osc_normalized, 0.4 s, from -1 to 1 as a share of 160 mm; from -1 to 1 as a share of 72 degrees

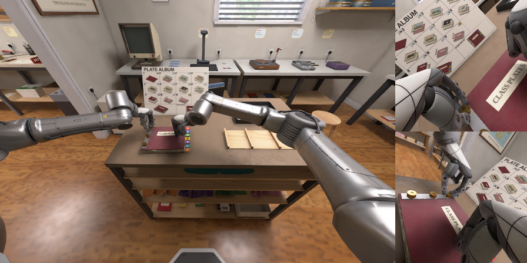R 634 109 43, 0 18 -98, 76 63 12, 0, tips 22 48 87, 18 54 135, 7 47 80, -11 44 72. L 687 265 51, 0 1 -100, -97 26 1, 12, tips 16 -36 134, 26 -65 135, 6 -62 134, -11 -47 60. Base. Head 0 42. Camera 137 2 517, 74 0 -67, 0 -100 0

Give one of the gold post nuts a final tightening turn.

[0.002, 0.001, -0.002, 0.000, 0.000, 0.000, 1.00, 0.000, 0.000, 0.000, 0.000, 0.000, 0.000, 0.000, 0.000, 0.000, 0.000, 0.000, 0.000, 0.000, 0.000, 0.000, -0.001, 0.003, -0.378, 1.00, 0.000, 0.000, 0.000, 0.001, 0.011, 0.000, 0.000, 0.000, 0.000, 0.000, 0.000, 0.000, 0.000, 0.000, 0.000, 0.000, 0.000]
